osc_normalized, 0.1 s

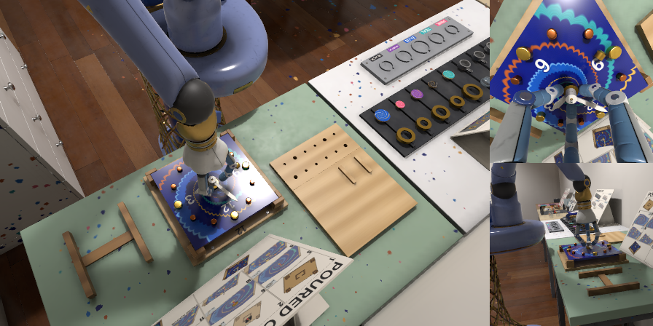R 407 -166 71, 7 2 -100, 96 26 7, 29, tips 0 -23 147, 20 12 147, -19 11 147. Base. Camera 721 -294 715, -41 29 -86, 55 83 1

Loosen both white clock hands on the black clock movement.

[0.000, 0.000, 0.000, 0.000, 0.000, 0.000, 0.68, 0.000, 0.030, 0.001, -0.032, -0.020, 0.000, 0.025, -0.020, 0.000, 0.000, 0.000, 0.000]
